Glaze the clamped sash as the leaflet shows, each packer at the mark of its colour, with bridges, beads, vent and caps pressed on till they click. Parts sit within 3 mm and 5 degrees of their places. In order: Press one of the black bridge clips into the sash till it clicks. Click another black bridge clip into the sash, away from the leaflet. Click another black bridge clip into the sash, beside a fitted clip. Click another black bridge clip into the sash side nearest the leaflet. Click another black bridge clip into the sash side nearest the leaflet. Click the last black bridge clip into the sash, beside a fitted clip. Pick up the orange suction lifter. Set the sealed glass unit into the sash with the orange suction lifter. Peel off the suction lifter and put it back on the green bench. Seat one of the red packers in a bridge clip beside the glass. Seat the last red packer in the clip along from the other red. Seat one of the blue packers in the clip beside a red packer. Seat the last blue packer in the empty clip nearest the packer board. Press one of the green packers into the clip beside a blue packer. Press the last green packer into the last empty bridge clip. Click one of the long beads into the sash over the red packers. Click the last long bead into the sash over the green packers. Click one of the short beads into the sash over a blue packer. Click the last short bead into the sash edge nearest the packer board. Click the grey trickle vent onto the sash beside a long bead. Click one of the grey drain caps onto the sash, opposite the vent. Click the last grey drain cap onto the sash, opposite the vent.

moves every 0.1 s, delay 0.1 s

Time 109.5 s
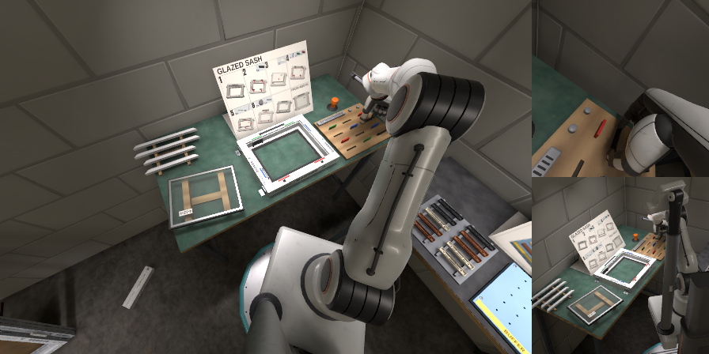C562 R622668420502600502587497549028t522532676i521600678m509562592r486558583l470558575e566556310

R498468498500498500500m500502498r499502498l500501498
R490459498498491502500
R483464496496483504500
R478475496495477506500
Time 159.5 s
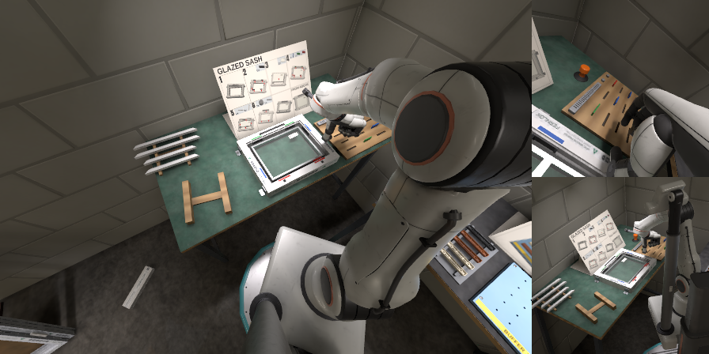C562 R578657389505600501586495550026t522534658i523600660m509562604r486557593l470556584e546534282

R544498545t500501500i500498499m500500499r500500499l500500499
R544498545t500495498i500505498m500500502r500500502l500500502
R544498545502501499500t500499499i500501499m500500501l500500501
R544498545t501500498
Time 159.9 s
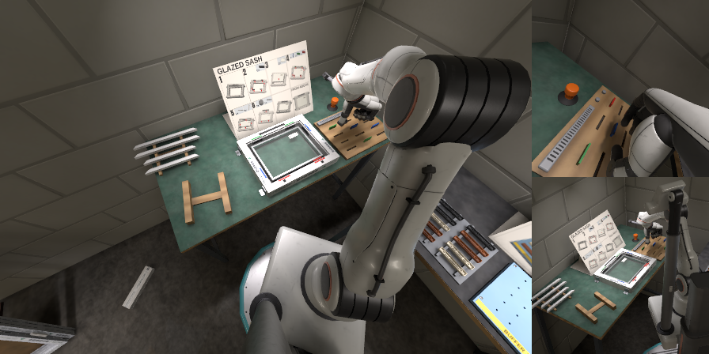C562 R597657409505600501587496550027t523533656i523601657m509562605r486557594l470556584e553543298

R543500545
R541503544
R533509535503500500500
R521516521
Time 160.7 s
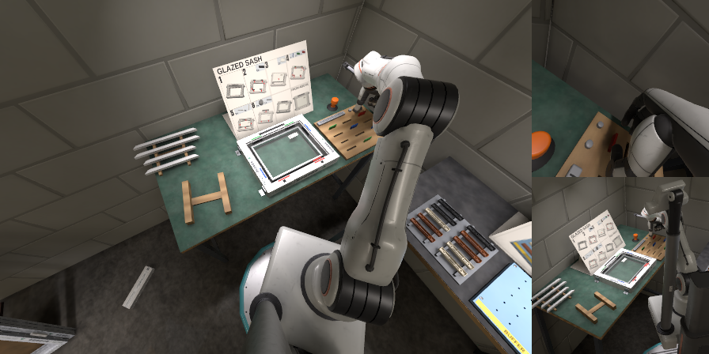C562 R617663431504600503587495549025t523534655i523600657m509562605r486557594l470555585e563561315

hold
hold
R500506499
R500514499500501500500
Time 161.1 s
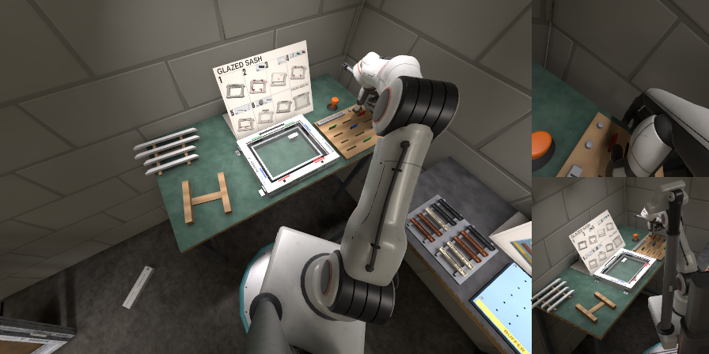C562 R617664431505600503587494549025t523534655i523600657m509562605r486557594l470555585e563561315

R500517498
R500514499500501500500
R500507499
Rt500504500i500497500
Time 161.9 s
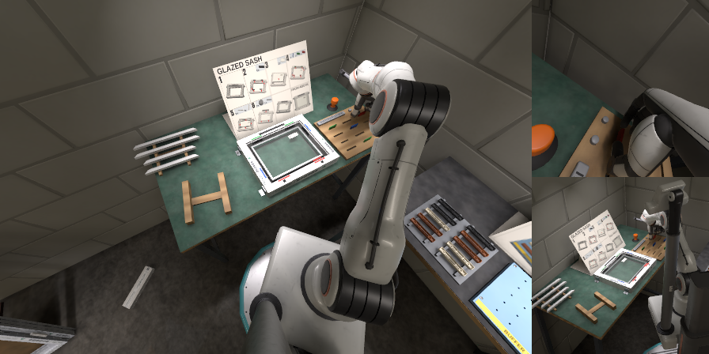C562 R617671431505600503587494548017t524540655i524595657m509562605r486557594l470555584e563564317

Rt500506497i501494497m500499495
Rm500500495r500500496l501501496
Rt501507498i501493498m500500495r500500496l501501496
Rm500500496r500500496
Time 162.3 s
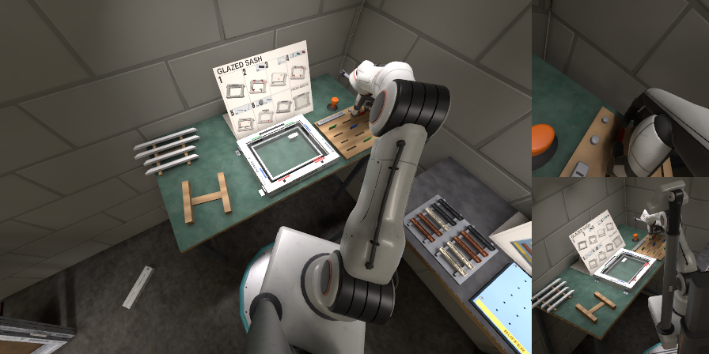C562 R617671431505600503587494548017t524540655i524595656m509562599r486557589l470556579e563564317

Rm500500496r500501496l501501497
Rt500508497i501493497m500500496r500501496l500501497
Rm500500496r500501496l500501497
R500498499m500500496r499501496l500501497
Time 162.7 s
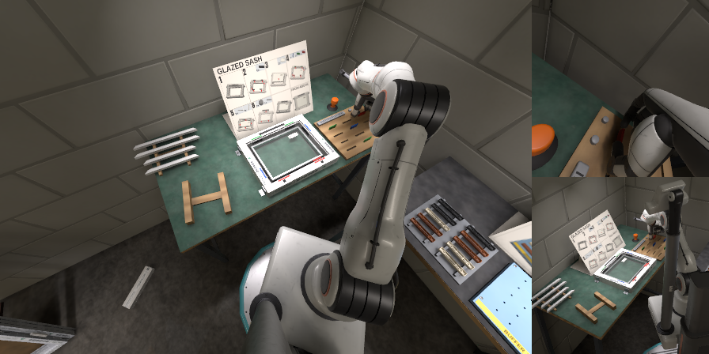C562 R617671431505600503587494548017t524540655i524594657m509562594r486558584l470558575e563564317

R500493499
R500485498t501508497m500501497r499502498l500501498
R500474498
R498466497m500502498r500502498l500501499
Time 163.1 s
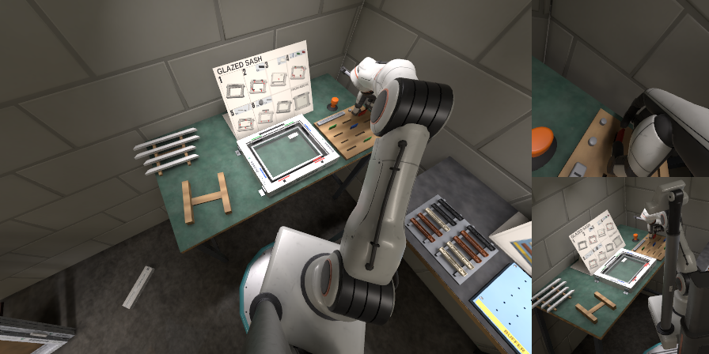C562 R617665430505600503587494548017t524540655i524594657m509563590r486559581l469559573e563561315

R486468488
R472477476499500500500
R461487467499500499500
R455496462498500499500
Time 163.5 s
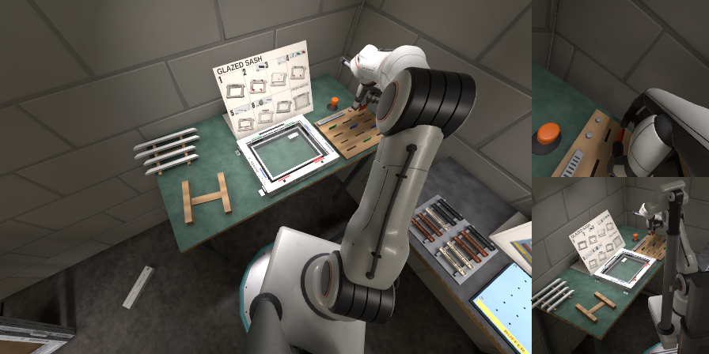C562 R606654422506600503587493548018t524540655i524594657m509564589r486560580l469560572e557550306

R453501460
R452501460498500500500
R452501459497500500500
R453501460
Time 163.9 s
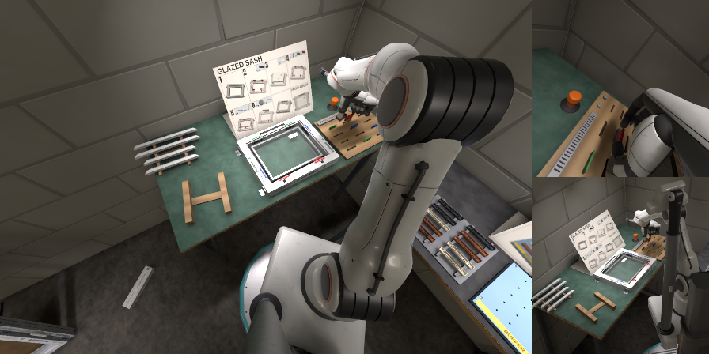C562 R586654405507600502587493548018t524540655i524594657m509564589r486560580l469560572e548540293

R452501460497500501500
R452501459497500500500
R452501459497500500500
R452501459497500501500
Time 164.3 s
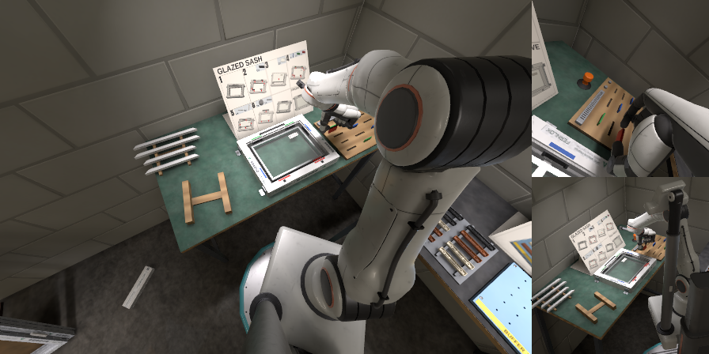C562 R565655388509600500587492548018t524540655i524594657m509564589r486560580l469560572e542534281

R453500459497500501500
R453501459497499501500
R453501460497499500500
R453501460496500500500
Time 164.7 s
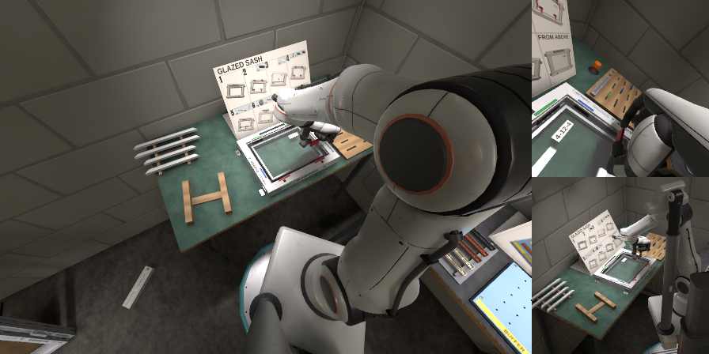C562 R544655370510600499587492549018t524540655i524594657m509564589r486560580l469560572e538531271

R452501460
R453501460497500501500
R455503461497500501500
R459506465
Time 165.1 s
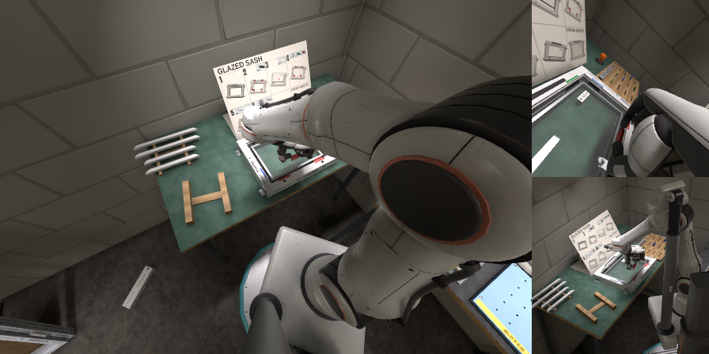C562 R523655353511599497587492549018t524540655i524594657m509564589r486560580l469560572e534530265

R469511474497500501500
R481514483
R492510492
hold
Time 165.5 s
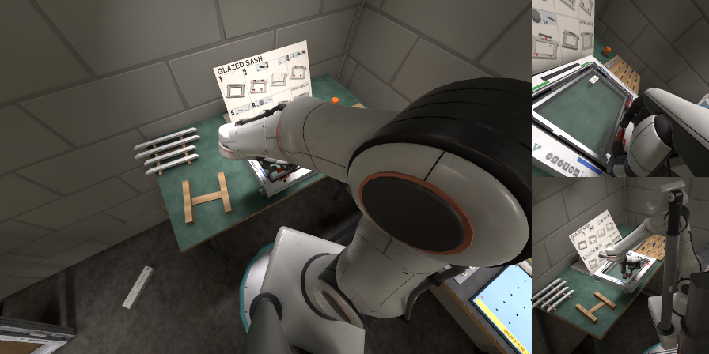C562 R514660345511599495587492549018t524540655i524594657m509564589r486560580l469560572e531530266

hold
hold
R500500500499500501500
R500500499499500501500
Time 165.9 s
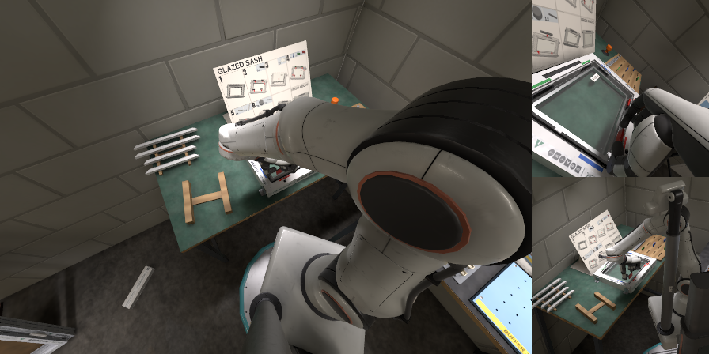C562 R514660345510599494587494549018t524540655i524594657m509564589r486560580l469560572e531530266

R502503498496500503500
R503506497493500505500
R505506497493500506500
R505504496496500506500
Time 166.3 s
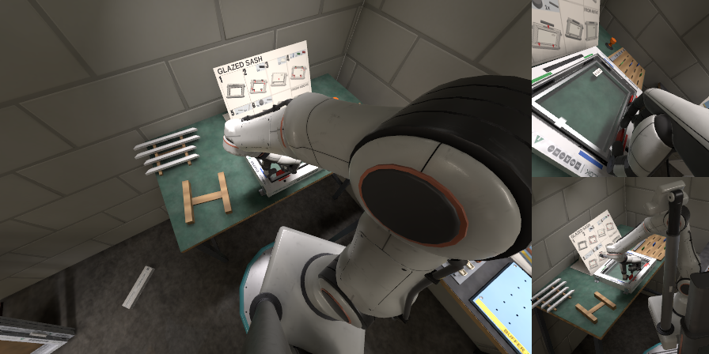C562 R514662344504599485587504549018t524540655i524594657m509564589r486560580l469560572e532530267

R504503496
R504502496500500501500
R504501498
R504501500
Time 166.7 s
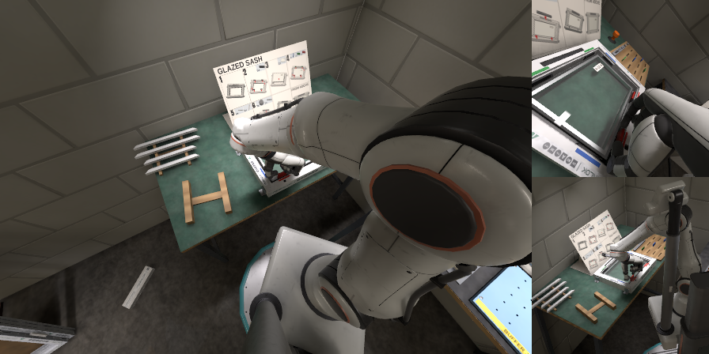C562 R516663343501599484587507549018t524540655i524594657m509564589r486560580l469560572e534530266

R502502500502500497500
R499502498504500494500
R499503497508500495500
R499503496512499498500
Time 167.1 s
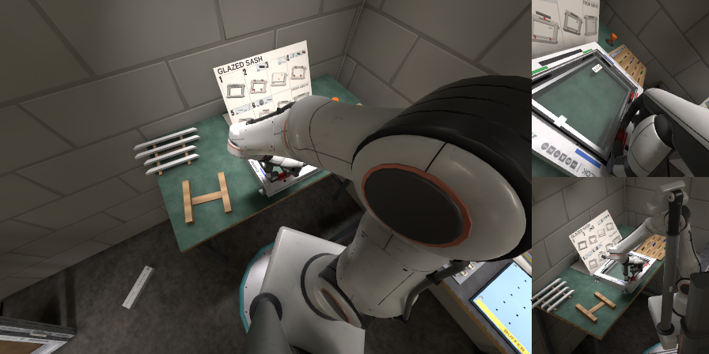C562 R516664343507599491587499549018t524539655i524594656m509564589r486560580l469560572e532530266

R501503495512499502500
R502503496510500504500t500506498i501494498r500501500
R502502498506501503500t500502499i500498499
Rt500499500i500501500r500499500
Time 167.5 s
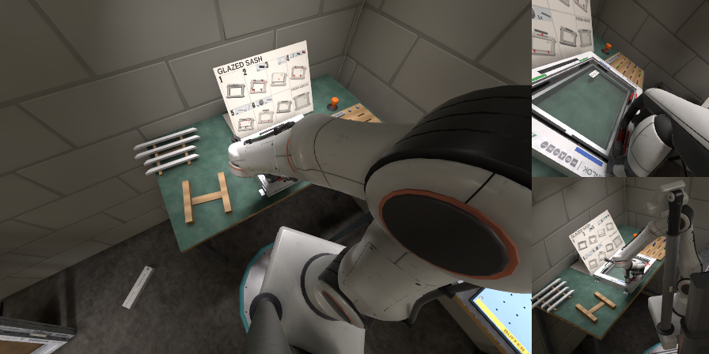C562 R516666342504600505587494549018t524539655i524594656m509564589r486561580l469560572e533529262

Rt500498500i500502500r500499500
Rt500497500i500503500
Rt499496500i499504500m500499505r500499502l500499502
Rm500498510r500498509l501497507
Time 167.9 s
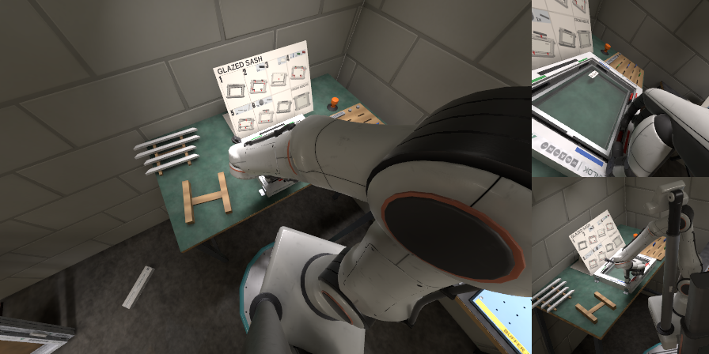C562 R516666342504600505587494549022t524537655i524597656m509564590r486559580l469559573e534529262

Rm500498512l500498505
Rt500499500m500499510r500499505l502496505
Rm500500506r500500503l501498504
R501498499t500498500i500501500m500500504r500500503l501498504
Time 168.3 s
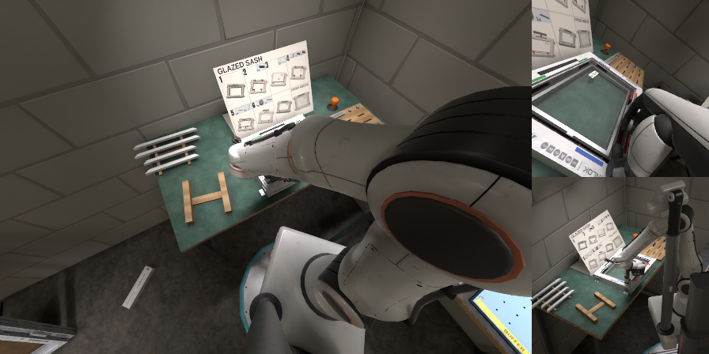C562 R516666342504600505587494549024t524534655i523599656m509561603r486557589l470555580e533529262

R501489499t498494506i499506506
R501482499t496495506r500500503l500500502
R501486500r500500503l500501502
R500495500
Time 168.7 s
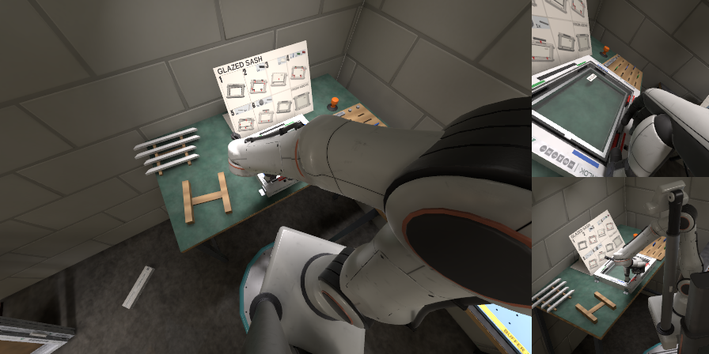C562 R516661342503600505587494549033t520529660i522605662m509561605r486557593l470555583e536528259

Rt500500501l500501502
hold
Rt502499500
hold
R501499500
R502499501
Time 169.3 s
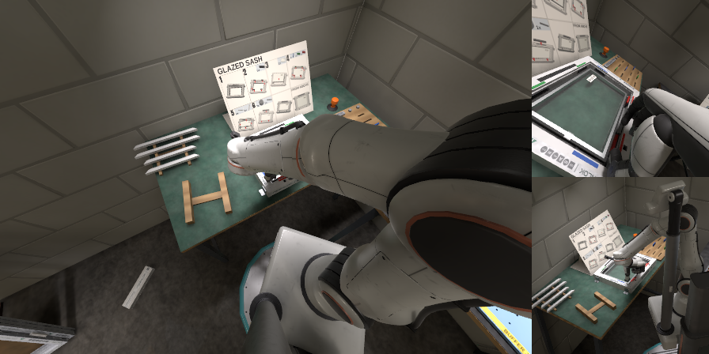C562 R515661342504600505587494549033t522528661i522605662m509561605r486557594l469556585e536528259

hold
hold
hold
R511493507t500501499i500499499
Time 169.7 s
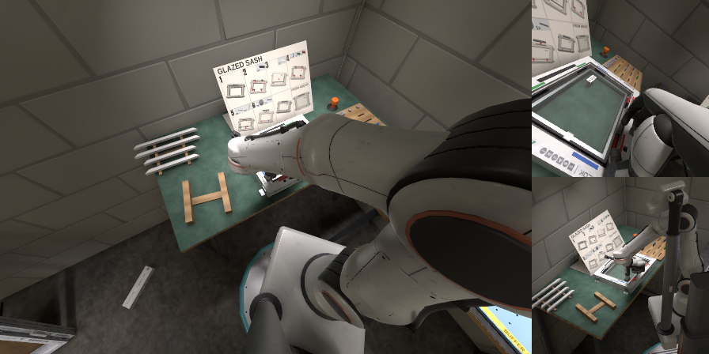C562 R516661342504600505587494549033t522528661i522605662m509561605r486557594l469556585e536528259

R524487517t501502497i500498497
R536489527t500503499i500497499m500500499r500500499l501500499
R542495533t501501497i501498496m500501500r499500500l501500500
R546498535t500502501i500498500l501500499
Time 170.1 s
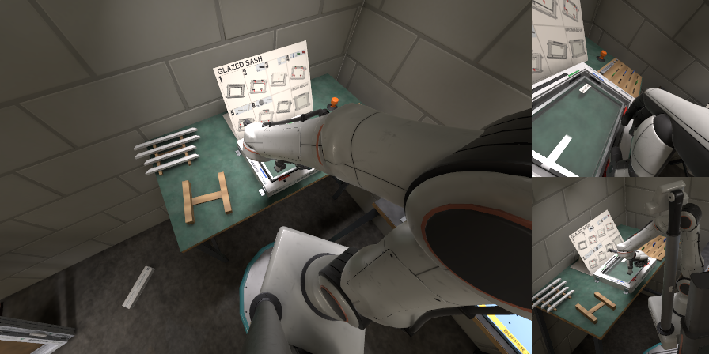C562 R529657353503600504587496549029t522531659i523602660m509562605r486557594l470556585e540528259

R547498535501500499500t501506500i501495499m500500497r500500497l500500497
R548499536501500498500t500501499i500500499m500500501r500499500l500499500
R547499536t500503499i501497498m500500498r500500498l500500499
R547499536t500497497i500502498m500500502r500500502l500500502
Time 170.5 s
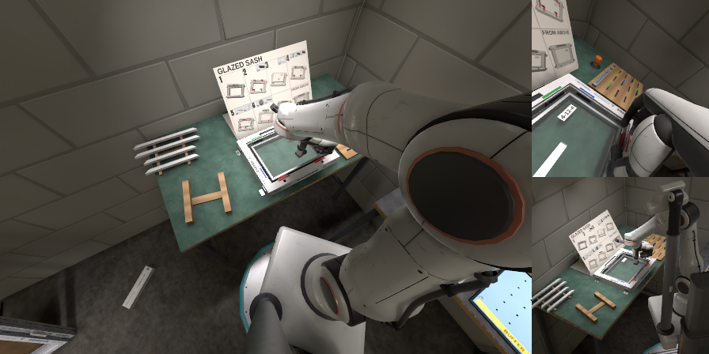C562 R550657369503600503587496550025t523534658i523600658m509562604r486557593l470555584e541529267

R547498535t500500499i500499500m500499500r500501500l501501500
R547499535501500498500t501500497i500501499m500500502r500500502l501500501
R547499536
R548498537
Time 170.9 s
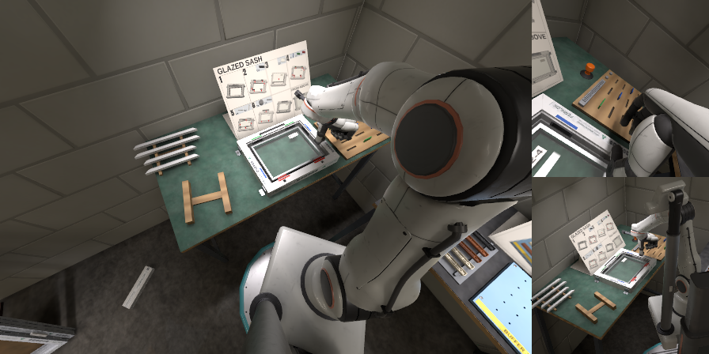C562 R570657385503600502587496550025t523534655i524599657m509562605r486557594l470555584e545533278

R546498535
R547499535501501498500
R546500535
R543503533
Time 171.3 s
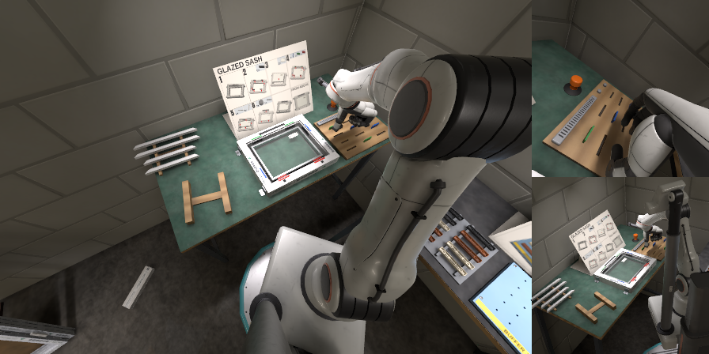C562 R591657401503600502587496549025t524534655i524600656m509562606r486557594l470555584e551539291

R539507529
R527513520
R514516510
R505511504502500498500
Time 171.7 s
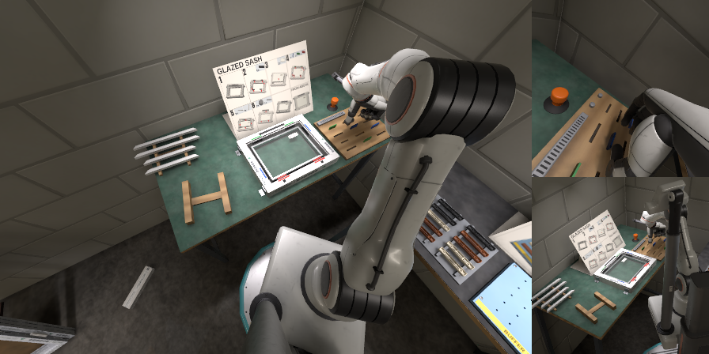C562 R603662410504600502587496549025t524534655i524600656m509562606r486557594l470555584e556545300

hold
hold
hold
hold
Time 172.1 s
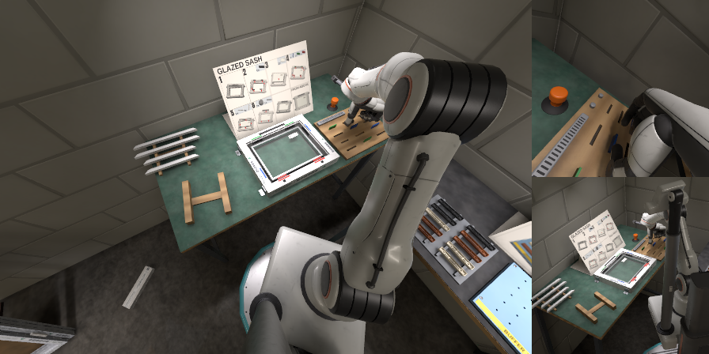C562 R603663410505600503587494549025t524534655i524600656m509562606r486557594l470555584e556546301

hold
R500499498
R499499498
hold
hold
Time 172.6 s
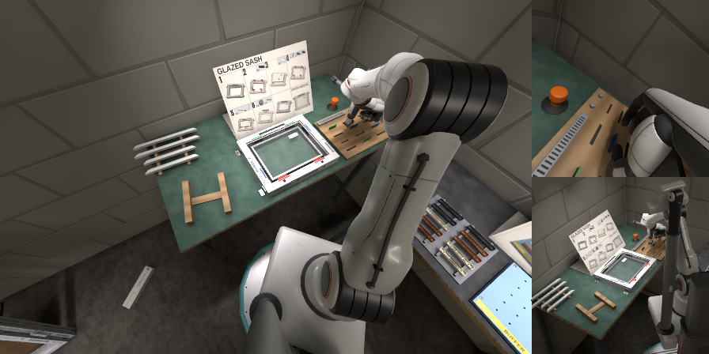C562 R603663410505600503587494549025t524534655i524600656m509562606r486557594l470555584e556546301

hold
R501507499i500499500
R501514498500501500500
R500516498
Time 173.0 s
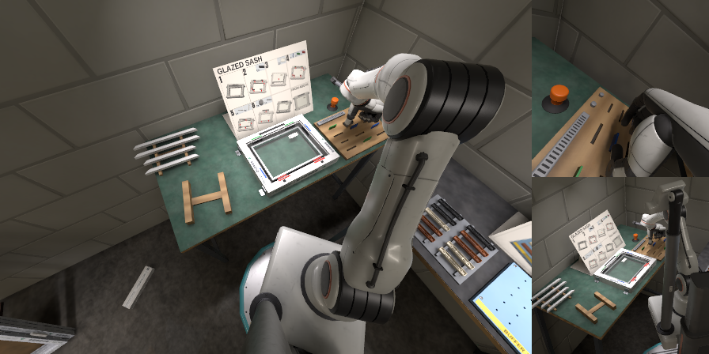C562 R603667410505600503587494549025t524534654i524599656m509562606r486557594l470555584e556547302

R500512499
R500507499
Rt500504500i500497500
Rt501509500i501492500
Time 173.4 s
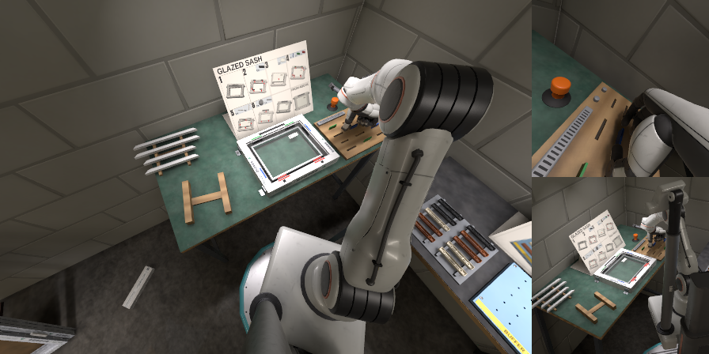C562 R603671410505600503587494548024t524535654i524598656m509562606r486557594l470555584e556548304

Rt500502500i500499500
Rt500502499i500498499m500500498r500500498l500500499
Rt500503499i500497498m500499495r500500496l500500497
Rr500500496l501500496
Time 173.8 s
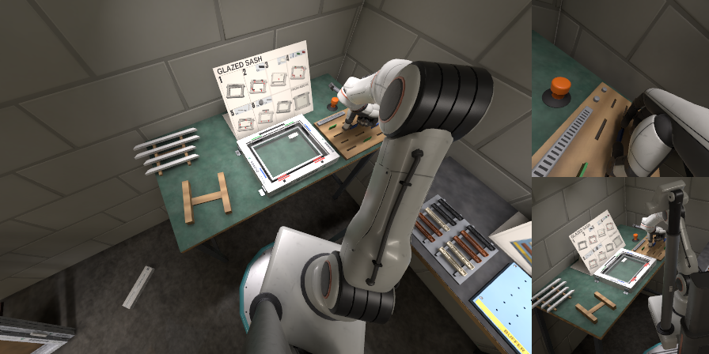C562 R603671410505600503587494549017t524539654i524595656m509562603r486557592l470555583e556548304

Rt501504499i501496499m500500495r500500496l501501496
Rt500503499m500500495r500500496l501501496
Rt500502499i500497499r500500496
Ri500497499m500500496r500501496l500501497
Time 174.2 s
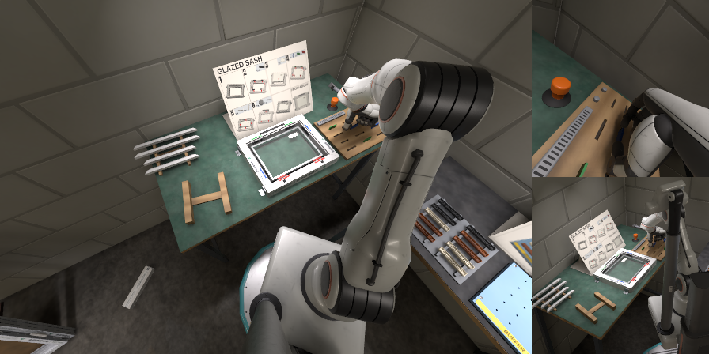C562 R603671410505600503587494549017t524539654i524595656m509562597r486557587l470556578e556548304

Rm500501496r500501497l500501497
Rt500503499
Rm500501498r499502498l500501498
hold
R500498499
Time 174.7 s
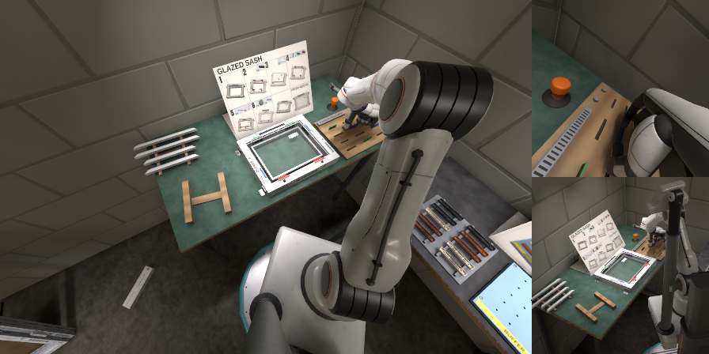C562 R603671410505600503587494549018t524539654i524594656m509563593r486559583l469558575e556548304

R500493499
R500485499
R500475499
R498468497500501500500
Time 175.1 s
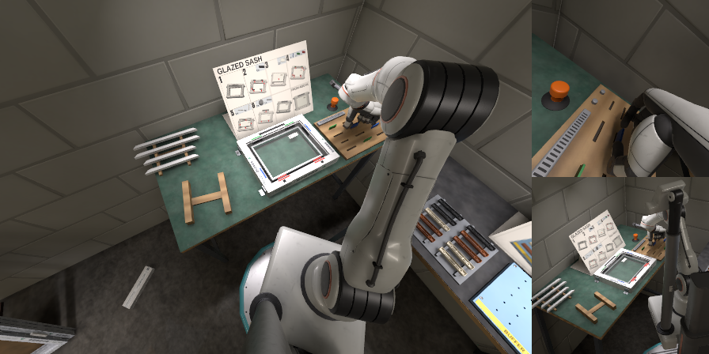C562 R603665410505600503587494548018t524539654i524594656m509563593r486559583l469558575e556546301

R485469490499507500500r500501499
R471477481499513500500
R458489474498518500500t501504499i501496499m500500499r500501498
R451497469498522500500t501505499i501495499m500501498r500501498l500501499
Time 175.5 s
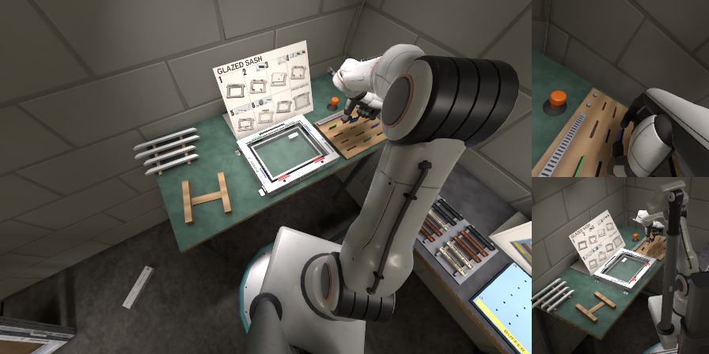C562 R592654403506600502594494532018t524539654i524594656m509563593r486560582l469558574e550541295

R448501467497523500500t501506498i501494498m500501497r500501498l500501498
R449501468497523501500t500507498r500501498
R448501468496523501500i501493497
R448501467496523501500m500500499
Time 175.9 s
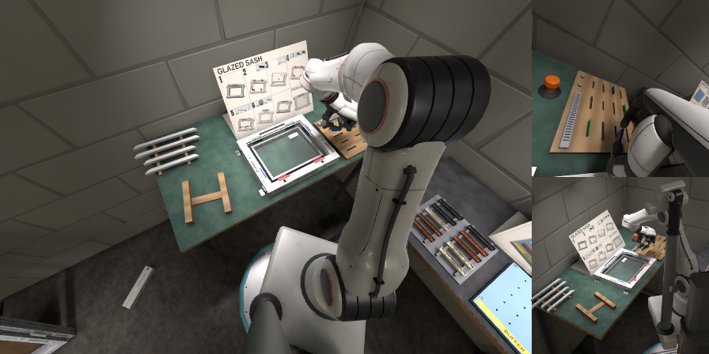C562 R570654389506600499600493498018t524540655i524594656m509564590r486561580l469559572e541541295

R448501467496524502500t500508497i501492497
R449502466496524502500
R451501468497523502500
R451501467497522502500
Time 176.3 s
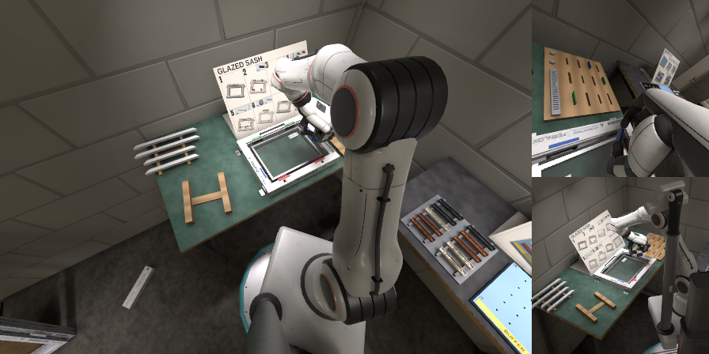C562 R547654375504600494593494463018t524540655i524594656m509564589r486561580l469559572e533543297

R449501467497523503500
R450501467497523503500
R450500467497523503500
R450501466497524503500
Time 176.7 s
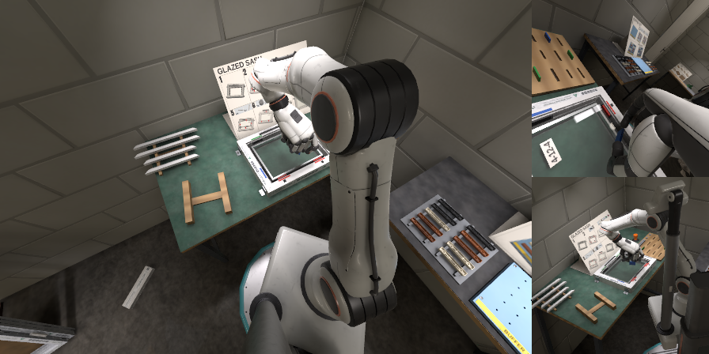C562 R524655361500600492575495434018t524540655i524594656m509564589r486561580l469559572e528545297

R453503468497522503500
R457506471498520503500
R469511479498515503500
R481514486498510502500
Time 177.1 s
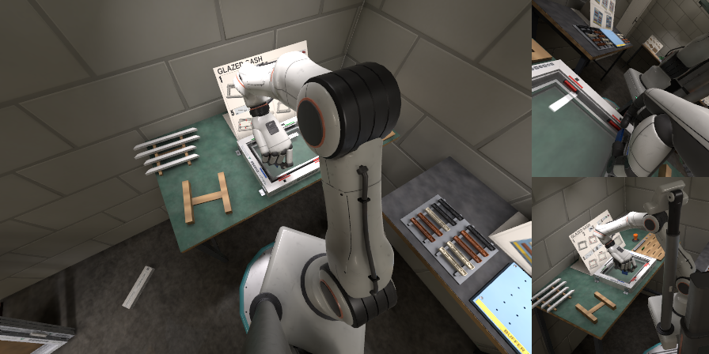C562 R506657350496600491553494415018t524540655i524594656m509564589r486561580l469559572e524546297

R492510493
R498503497500501502500
hold
Rt500506498i501495498
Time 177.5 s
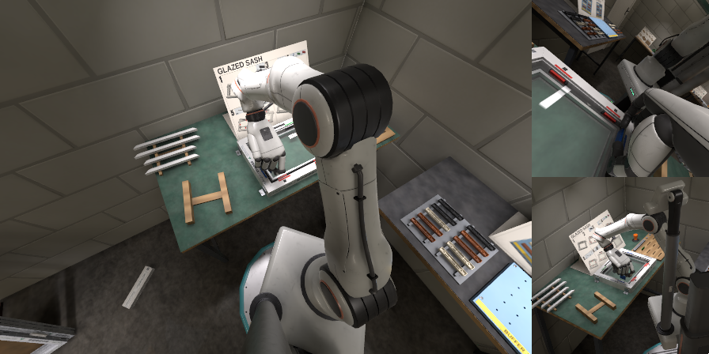C562 R504660348494599491549495413018t524540655i524594656m509564589r486561580l469559572e523546298

R501500499500500501500t500504499i501497499m500500501
R500502498500500504500m500500502r500500501l501499501
R499503497501500508500m500499502l501499502
R498504495504501507500m500499502r500499502
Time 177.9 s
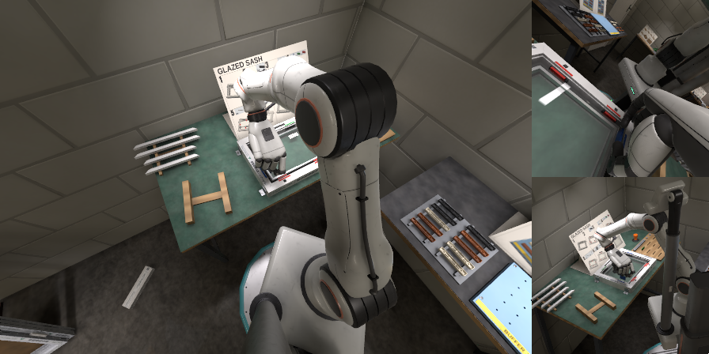C562 R503661348488599491550498413018t524540655i525594657m509564591r486561581l469559573e525545297

R497504494505501505500i500496498
R497502495504500502500t500505498i500495498m500500499r499500499l500500499
R499501496t500506498i500494498m500501498l500501499
R500501496t501505498i501495498r500501498
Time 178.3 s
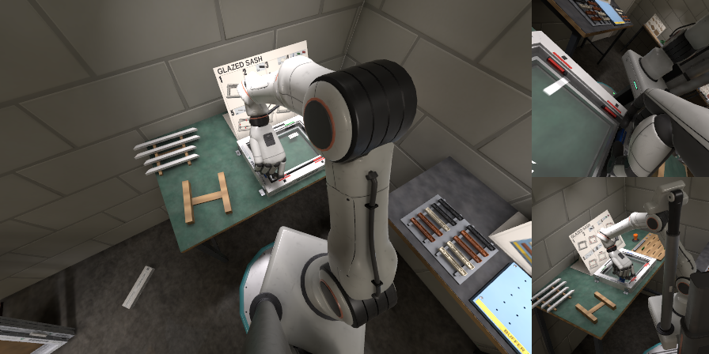C562 R501663346484599497549505413018t524540655i524594656m509563590r485560581l469559573e526542293

R501501497499500500500t500504499i500497499
R501501498496500499500m500500501r500500501l501500501
R500502501494499496500m500499502l501499501
R497503502495499492500i501496498
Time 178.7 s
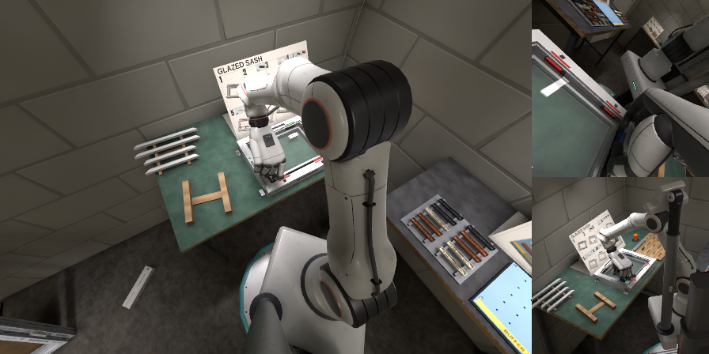C562 R501664346487599492550499413018t524540655i524594657m509564591r486560581l469559574e524545296

R496503501498500488500t501505498i501495498
R496503499502500488500m500501499r500501499l500501499
R497503498505500490500
R499502498504500494500t500501500i500498500m500500499r500500499l501500500
